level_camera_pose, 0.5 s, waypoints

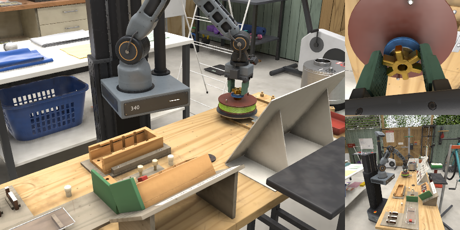R 244 519 1376, 0 100 0, 83 0 -56, 44. Base. Camera 630, -1 41 91, 100 2 0
R561630594500600500583500444044 B500500500

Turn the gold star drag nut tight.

R561629594501600500546500411055
